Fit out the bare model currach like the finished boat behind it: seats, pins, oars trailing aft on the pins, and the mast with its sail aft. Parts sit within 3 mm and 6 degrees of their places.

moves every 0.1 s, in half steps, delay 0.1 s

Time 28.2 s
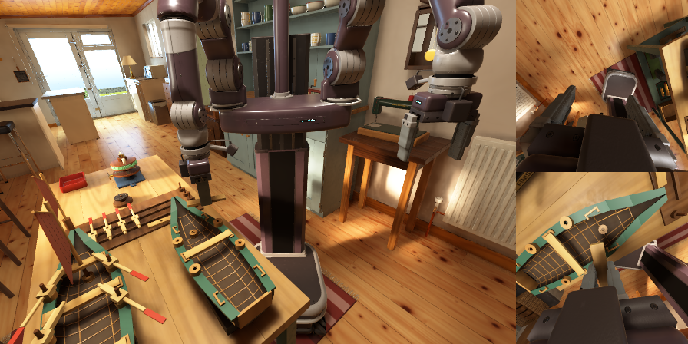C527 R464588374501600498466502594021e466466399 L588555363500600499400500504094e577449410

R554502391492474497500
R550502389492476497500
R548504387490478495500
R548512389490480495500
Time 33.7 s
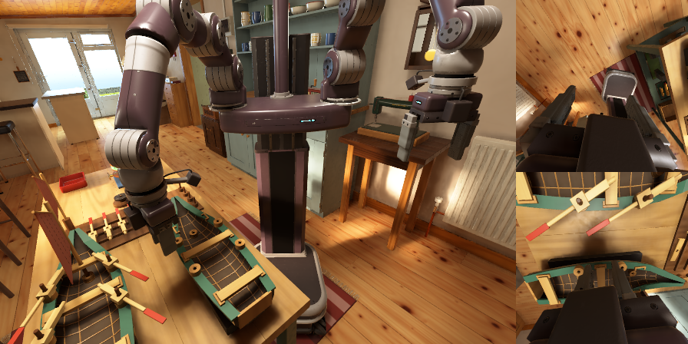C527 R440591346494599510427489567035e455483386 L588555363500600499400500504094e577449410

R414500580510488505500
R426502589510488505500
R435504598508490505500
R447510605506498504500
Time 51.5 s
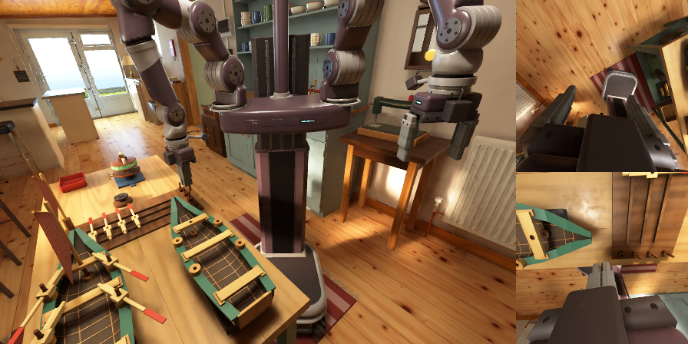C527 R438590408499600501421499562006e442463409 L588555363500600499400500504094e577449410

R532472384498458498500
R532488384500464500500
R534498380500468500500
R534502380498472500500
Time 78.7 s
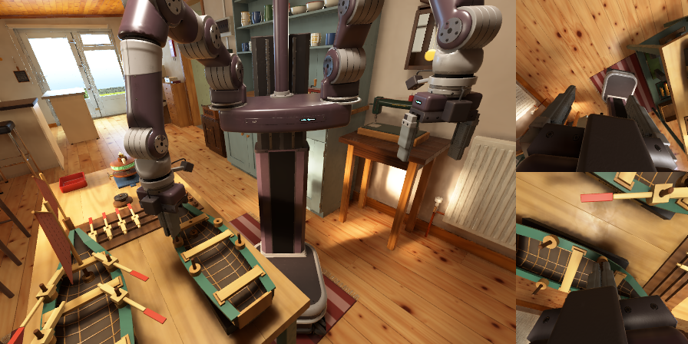C527 R443596358500600500404500529006e452477387 L588555363500600499400500504094e577449410

R500514502
R500514502
R500512500
R500508502500498500500
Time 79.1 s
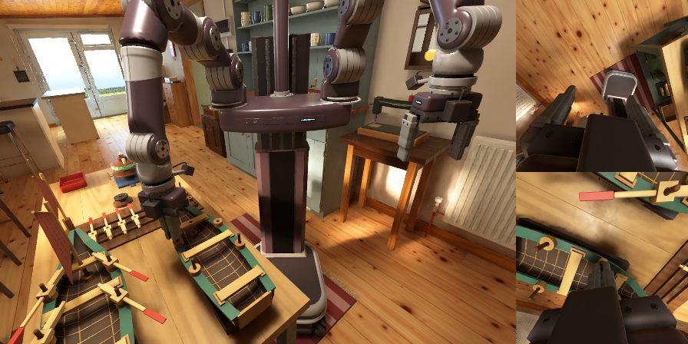C527 R443599358500600500404500529006e452479386 L588555363500600499400500504094e577449410

hold
hold
R500502502500500500513
hold
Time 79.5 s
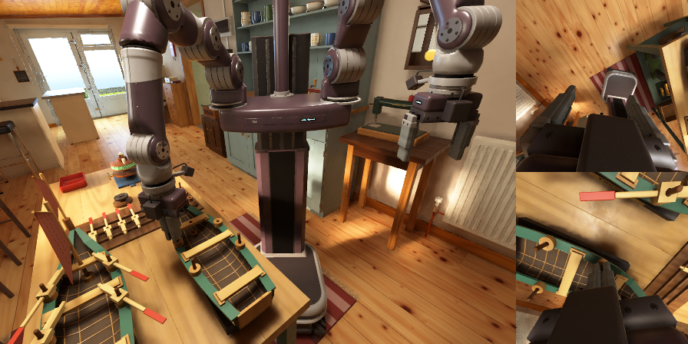C527 R443599358500600500404500528011e452479386 L588555363500600499400500504094e577449410

hold
R502502502
R502500502
R500492502
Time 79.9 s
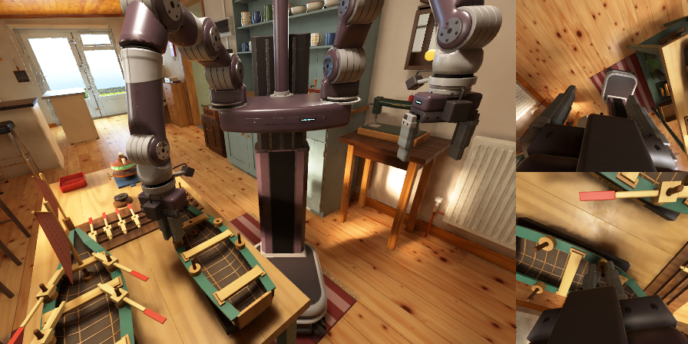C527 R444599358500600500404500528019e452479386 L588555363500600499400500504094e577449410

R500484502
R497472508500502500500
R495466514500504500503
R490474533500506500500
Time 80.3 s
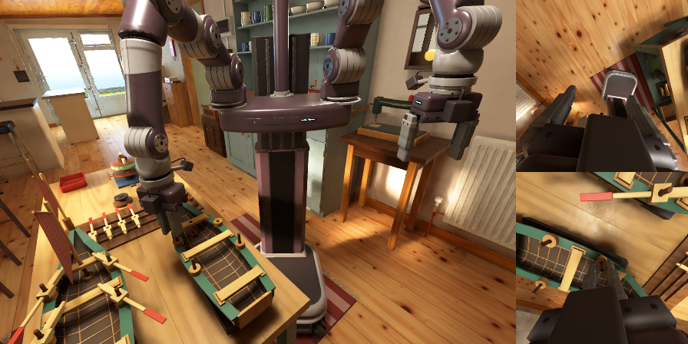C527 R443593359500600499404500529022e452474389 L588555363500600499400500504094e577449410

R484488555500510500500
R477498579500516500500
R470500594500522500500
R467502606500526500500
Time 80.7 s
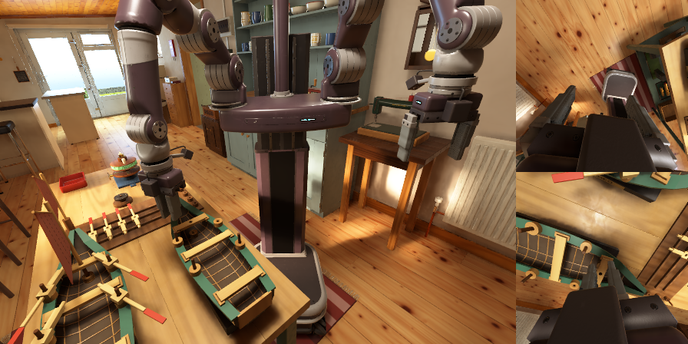C527 R438592375500600499408500540022e446469395 L588555363500600499400500504094e577449410

R464502612502530500503
R464502614502534500500
R464502614500536500500
R466502612500540498500
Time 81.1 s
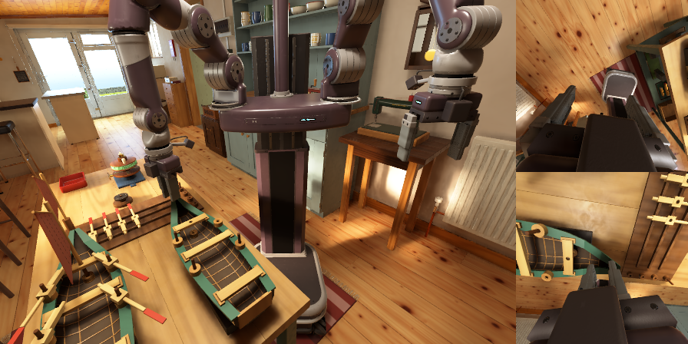C527 R430592398500600499421500561025e434466405 L588555363500600499400500504094e577449410

R464500610500546498500
R462500610502550500500
R464502612502552502500
R464502612502554502500
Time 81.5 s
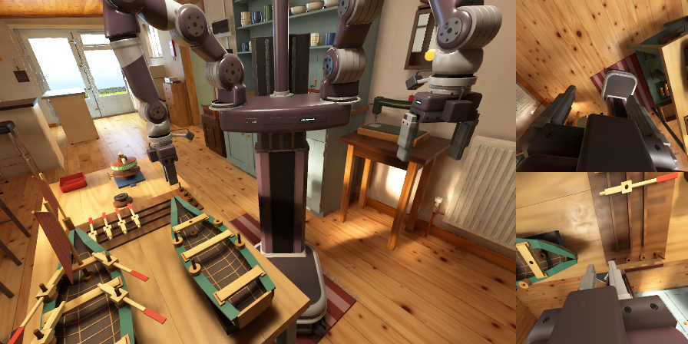C527 R421592422500600499447501585025e420466423 L588555363500600499400500504094e577449410

R464506612502556500500
R464518612502558500500
R464532610504556500500
R465550602504550500500
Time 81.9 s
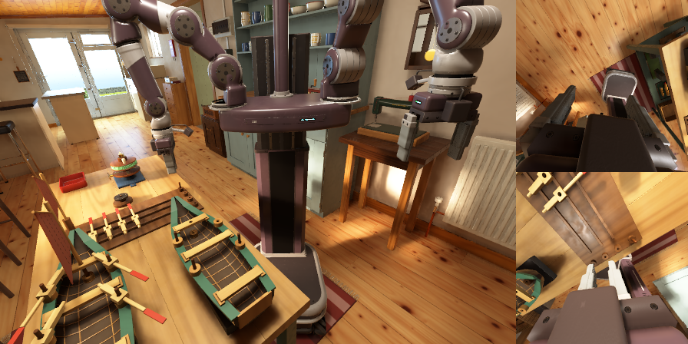C527 R413595446501600499486501599025e410469447 L588555363500600499400500504094e577449410

R470564592502544500500
R475564572502534502500
R482558551502524502500
R490542527
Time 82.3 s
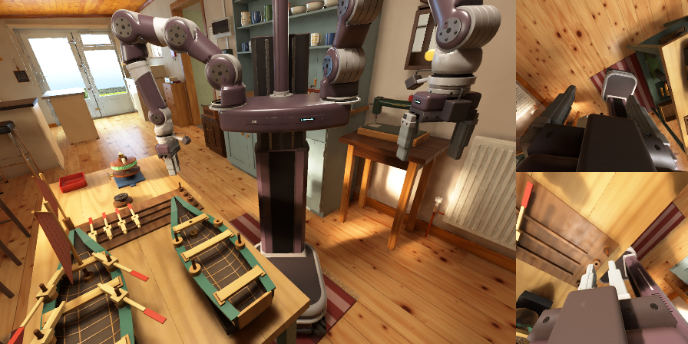C527 R408608462501600499512501599025e403482463 L588555363500600499400500504094e577449410

R495526510502504502500
R498514502
hold
hold
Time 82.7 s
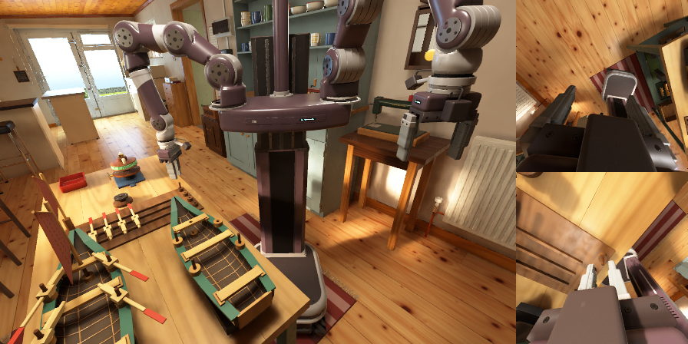C527 R407611463500600500514500599025e402485464 L588555363500600499400500504094e577449410

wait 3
R502504500
hold
R502502498
hold
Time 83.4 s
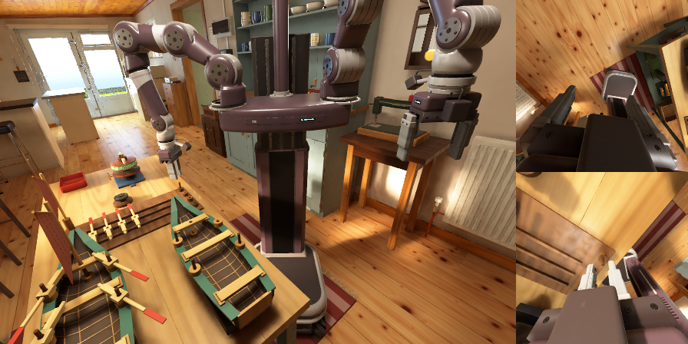C527 R407611463500600500513500599025e402486464 L588555363500600499400500504094e577449410

hold
hold
R502506502
R502512502
R502522502
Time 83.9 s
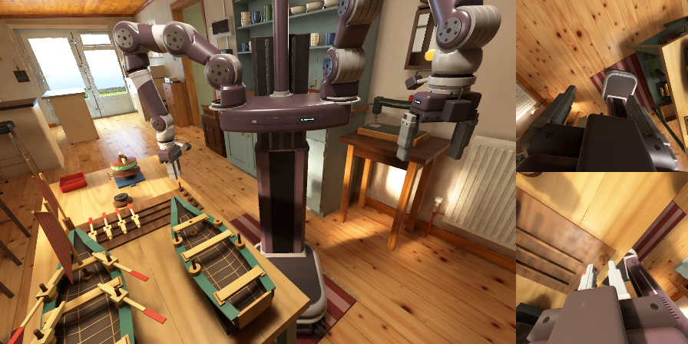C527 R408612463500600500513500599025e402487464 L588555363500600499400500504094e577449410

R500532502
R502536500
R500532500
R500524500
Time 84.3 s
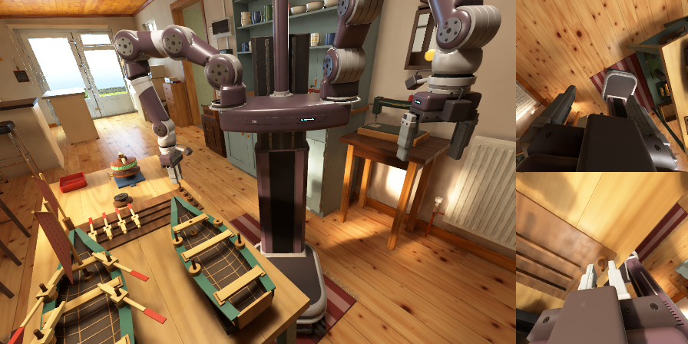C527 R408618463500600500513500599025e400494465 L588555363500600499400500504094e577449410

R502516500
R502508500
hold
hold
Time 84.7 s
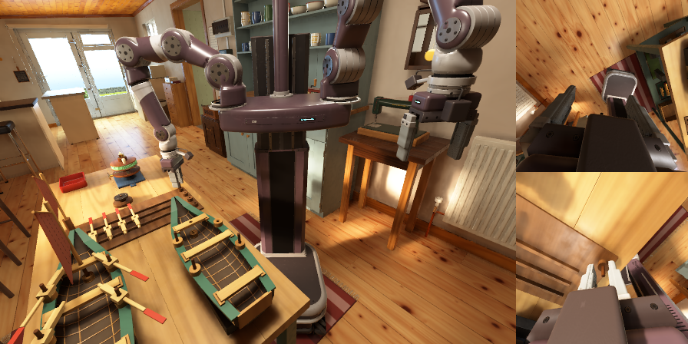C527 R407621463500600500513500599025e399496465 L588555363500600499400500504094e577449410

R502502502500500500482
hold
hold
R502502500500500500497
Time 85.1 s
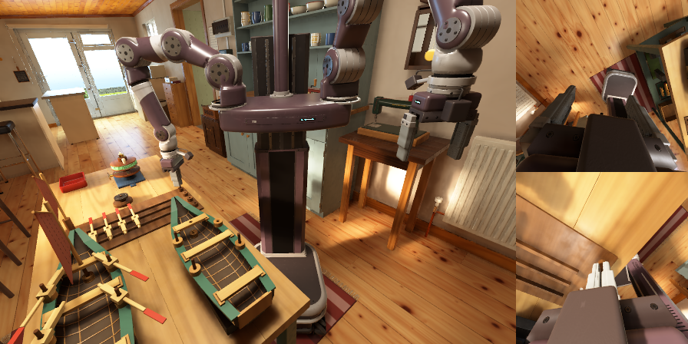C527 R407621463500600500513500599006e399496465 L588555363500600499400500504094e577449410

hold
hold
R500492500500500500507
R500480500
R502462498
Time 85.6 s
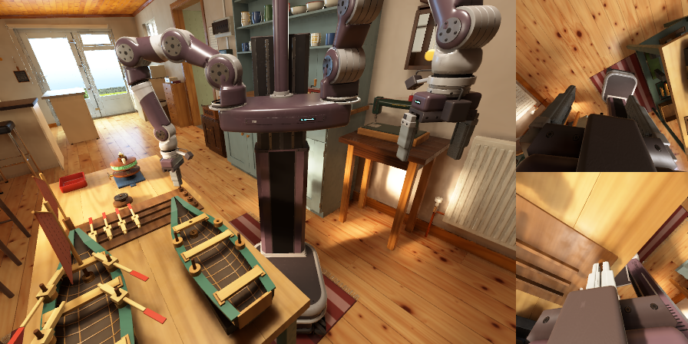C527 R407620463500600500513500599006e400493465 L588555363500600499400500504094e577449410

R504446494500498500500
R509434481500490500500
R515428461500482500500
R522424435500472500500
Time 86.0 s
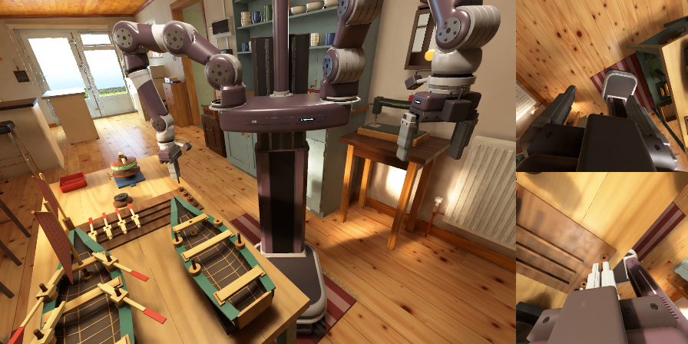C527 R408607460500600500509500600006e404479459 L588555363500600499400500504094e577449410

R528424414500462498500
R533430400498450498500
R538436390498444498500
R542452391498442500500
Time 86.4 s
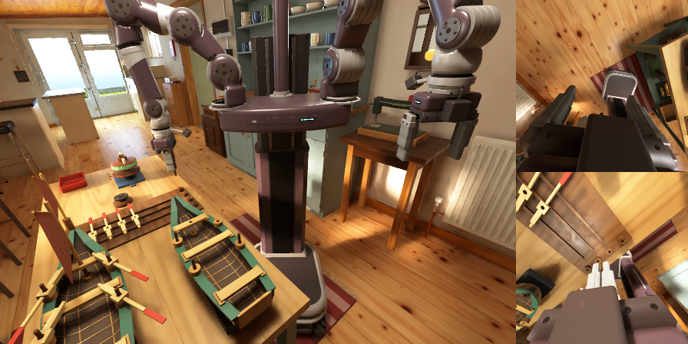C527 R414591441500600501478499598006e417463438 L588555363500600499400500504094e577449410

R545470395498442500500
R549486399498444498500
R555496402498444498500
R561502406498444500500
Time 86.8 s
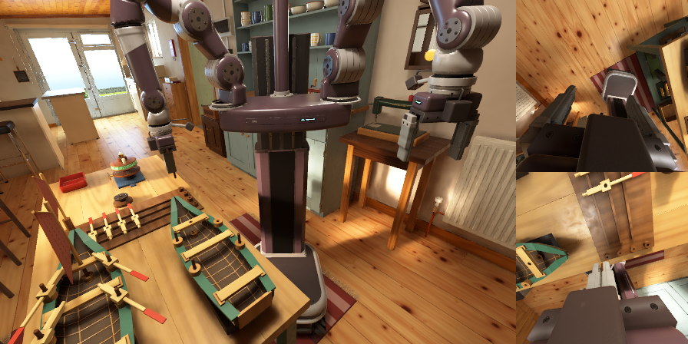C527 R425585418500600501440499580006e431459419 L588555363500600499400500504094e577449410

R566502410498446500500
R572502413498448500500e583498454 Le500494504
R578502415498448500500e585498458
R586502420500448500500e585498460
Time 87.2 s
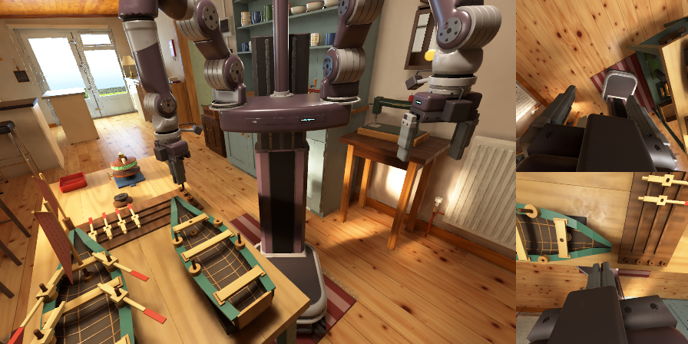C527 R440585398500600500414500551006e447460406 L588555363500600499400500504094e577448410

R590502422500450500500e583500464
R585502428498456500500
R579504435498464498500
R562516450498474498500
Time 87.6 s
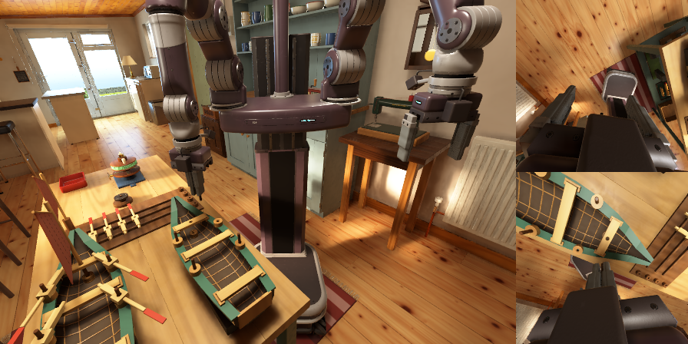C527 R459585382499600500402499519006e464461399 L588555363500600499400500504094e577449410

R543524463498482498500
R523526480498490500500
R509522493
R502514500
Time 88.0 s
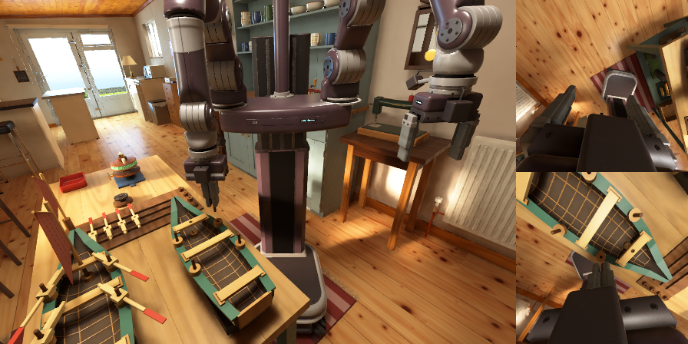C527 R467589375499600500400499508006e468466394 L588555363500600499400500504094e577449410

hold
hold
hold
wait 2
R498502502
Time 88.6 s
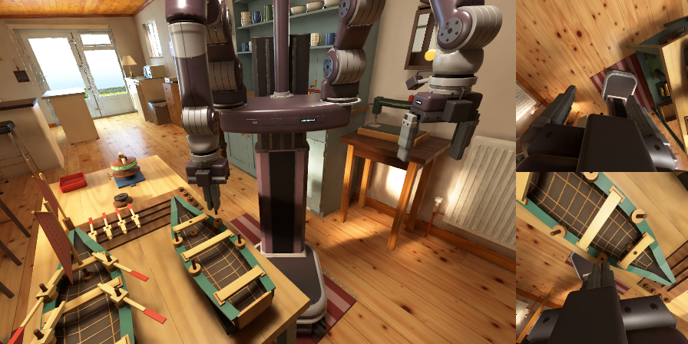C527 R467590375500600499400500508006e468466394 L588555363500600499400500504094e577449410

hold
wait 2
R500510502
R500520502502498498500
R500524502
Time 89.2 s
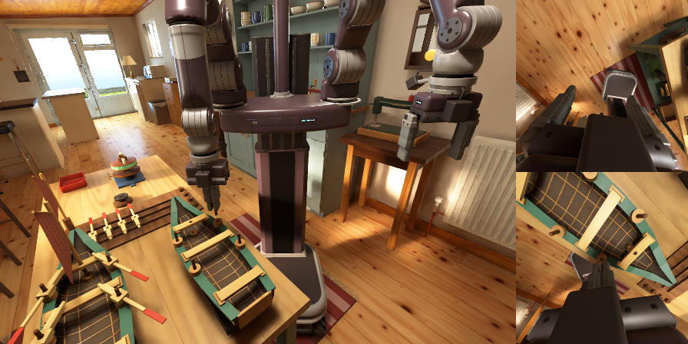C527 R467592376500600500400500508006e468468393 L588555363500600499400500504094e577449410

R498522502
hold
R500506502
hold
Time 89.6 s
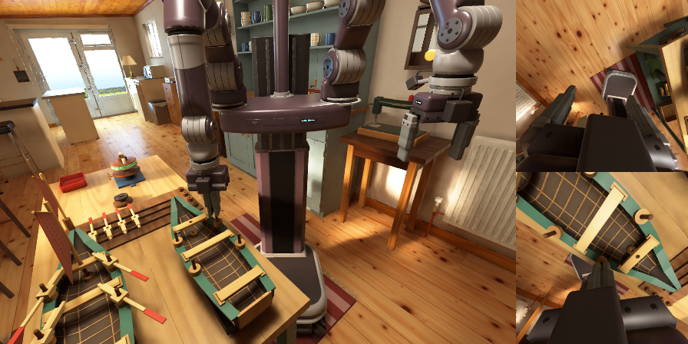C527 R467595375500600500400500507006e467471391 L588555363500600499400500504094e577449410

hold
R500500502
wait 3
R500504502500502500500
R502504502
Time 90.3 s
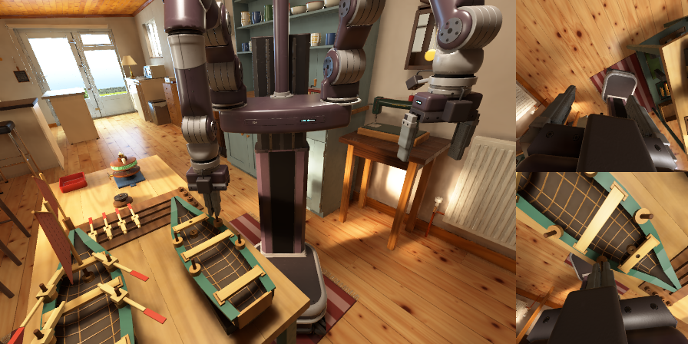C527 R467595376500600500400500507006e467471391 L588555363500600499400500504094e577449410

R502506502
R500510502
R500514502
R500516502
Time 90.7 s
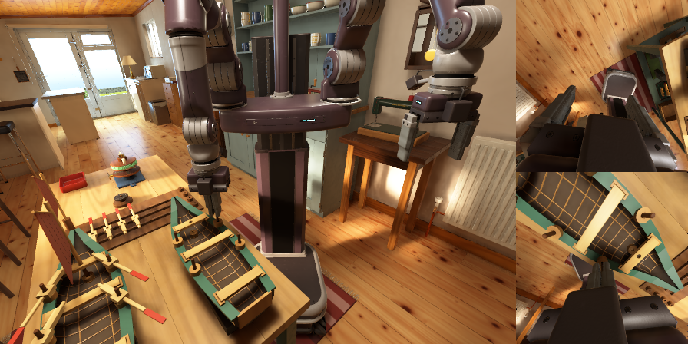C527 R467596376500600500400500508006e468472390 L588555363500600499400500504094e577449410

R500514502
R500512502
hold
R500504502
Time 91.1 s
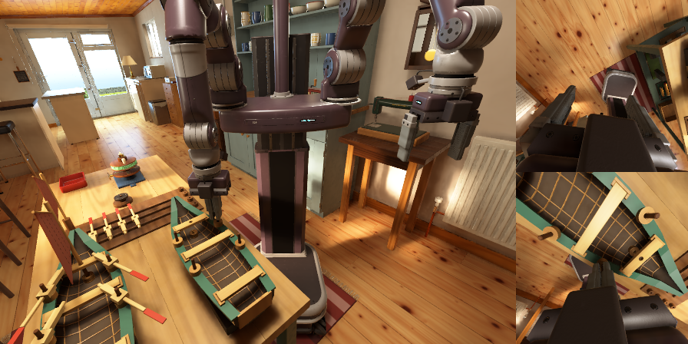C527 R467599376500600500400500508006e468474389 L588555363500600499400500504094e577449410

hold
hold
R500502502500500500513
hold
hold
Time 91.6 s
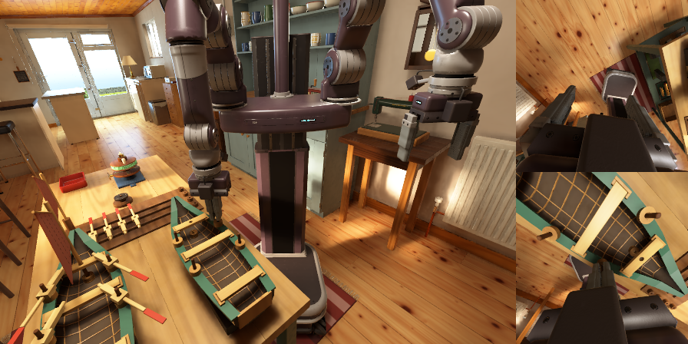C527 R467599376500600500400500508019e468474389 L588555363500600499400500504094e577449410

hold
R500500502
R500492502
R498480502
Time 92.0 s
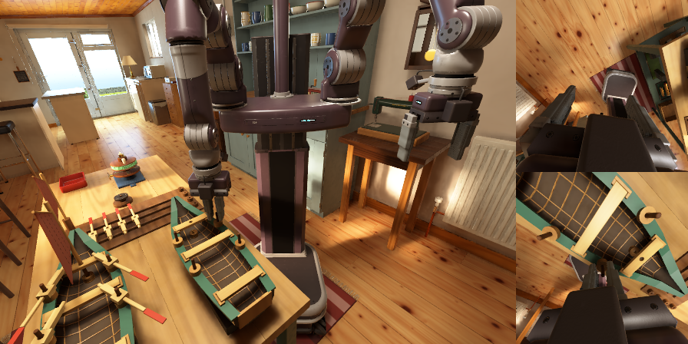C527 R467599376500600500400500508019e468473389 L588555363500600499400500504094e577449410

R494460506500506500503
R485446509500514500510
R465444518500530500500
R444450528500546500505
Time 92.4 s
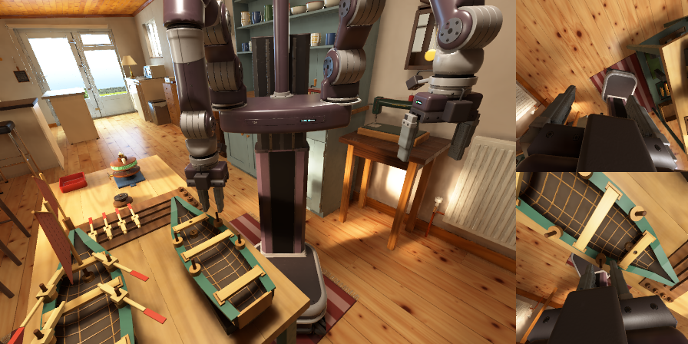C527 R465589377500600500401500515029e465464396 L588555363500600499400500504094e577449410

R421468539500568500500
R403486547502586500500
R392498553502594500500
R390502553502598502500
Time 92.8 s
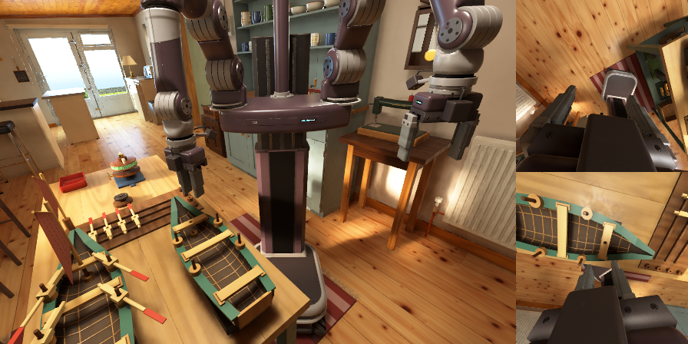C527 R446583385501600500423501564034e451459405 L588555363500600499400500504094e577449410

R390508553502598502500
R390516553502598502500
R390532555502596502500
R388548555502594502500
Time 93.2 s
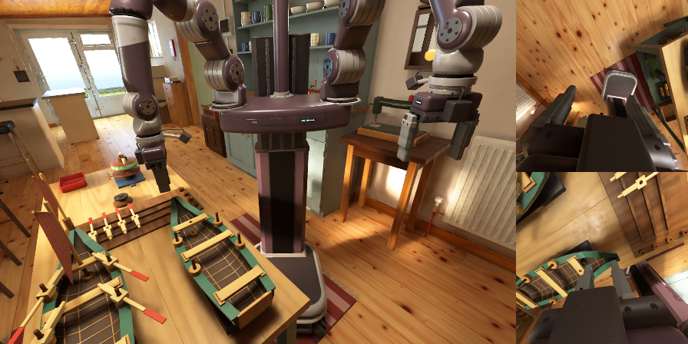C527 R423585395501600500484500599034e433463412 L588555363500600499400500504094e577449410

R388566553500592502500
R390576553500588504500
R396582551502582504500
R405582546502572502500
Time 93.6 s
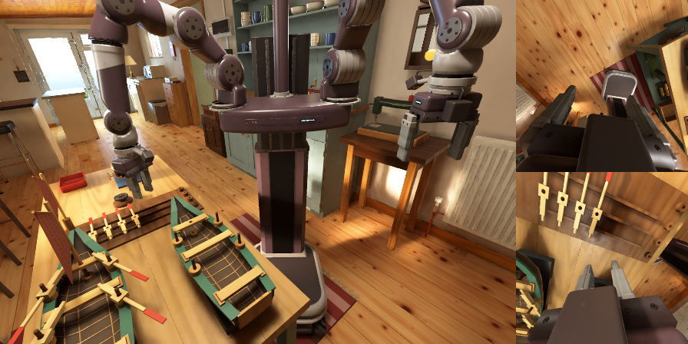C527 R399598406501600500548500588034e414478419 L588555363500600499400500504094e577449410

R425574537500556502500
R448564527500538504500
R471546516500522504500
R487530507
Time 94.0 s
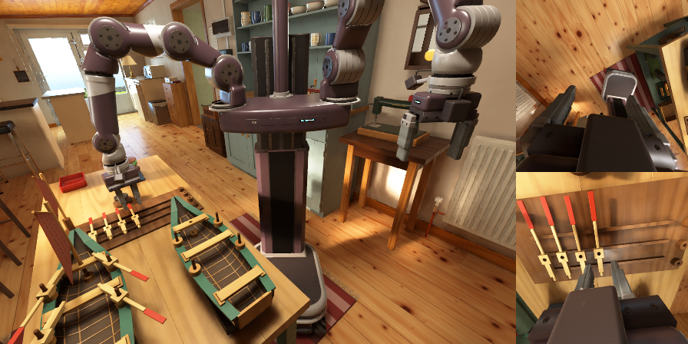C527 R384613413501600500576499565034e405492423 L588555363500600499400500504094e577449410

R498516502500502502500
hold
hold
R500502502
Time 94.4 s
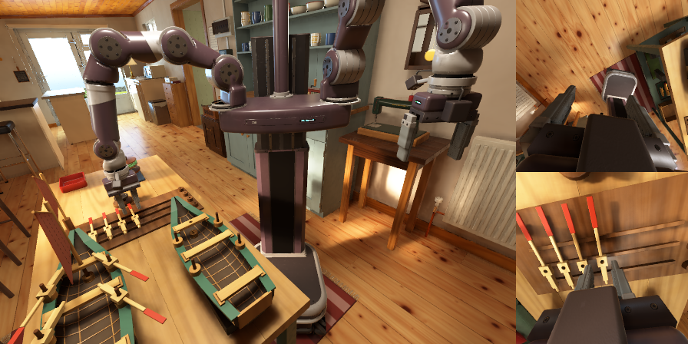C527 R384616413500600500578500563034e405494423 L588555363500600499400500504094e577449410

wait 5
R504500502
hold
hold
R502500500
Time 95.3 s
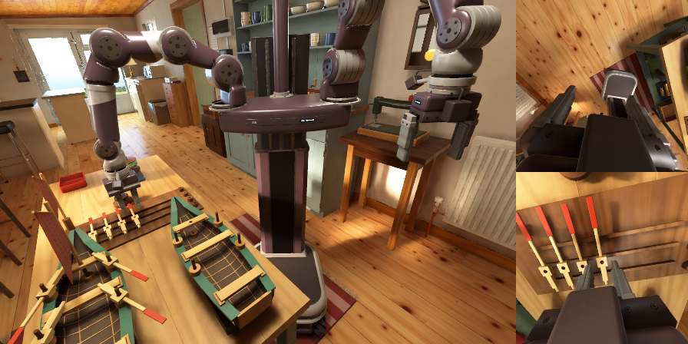C527 R384616413500600500578500563034e405494423 L588555363500600499400500504094e577449410

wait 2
R502506500
R502512500500502500500
R502520500
R502528500
